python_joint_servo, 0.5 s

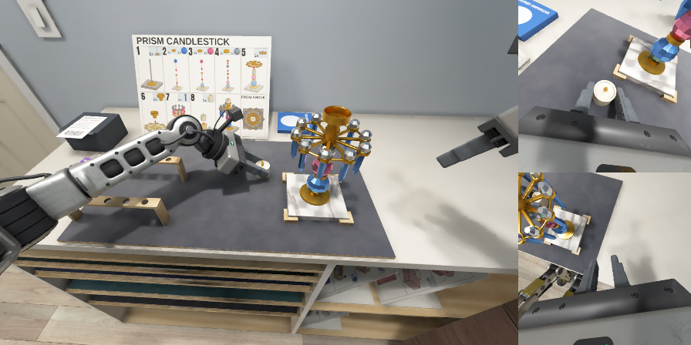R joints 100 81 -81 122 -83 80 11, 407 -295 191, 37 22 -90, 52 -85 0, 24. L joints 56 33 -62 86 -88 52 -40, 531 22 39, 20 -76 -62, -97 -26 0, 37. Torso joints 334. Base. Head 3 44. Camera 122 5 411, 72 4 -69, 6 -100 0
right.servo_j([1.737, 1.421, -1.410, 2.130, -1.454, 1.397, 0.186])
right.gripper.move(0.024)
left.servo_j([0.984, 0.576, -1.083, 1.498, -1.534, 0.903, -0.699])
left.gripper.move(0.037)
torso.move(0.334)
base.move(0.000, 0.000, 0.000)
head.move(0.058, 0.766)

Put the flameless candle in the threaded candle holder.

left.servo_j([1.074, 0.594, -1.063, 1.562, -1.526, 0.973, -0.592])
left.gripper.move(0.026)
